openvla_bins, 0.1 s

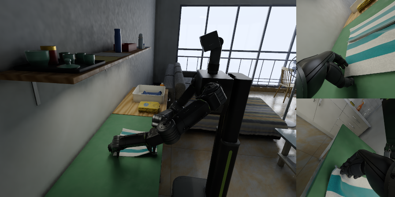R 35 335 1042, -3 94 35, -41 31 -86, 0, tips 13 35 106, 19 45 106, 3 46 108, -11 38 102, -24 40 92. L -203 352 1054, -8 89 46, 43 44 -79, 36, tips 13 -15 104, 18 -64 105, 3 -64 105, -11 -64 102, -23 -66 92. Base. Camera 1500, 2 -94 -35

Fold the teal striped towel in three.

128 128 128 128 128 128 0 128 128 128 128 128 128 128 128 128 128 128 128 128 128 128 128 129 128 128 128 128 115 128 128 128 128 128 128 128 128 128 128 128 128 128 128 128 128 128 128
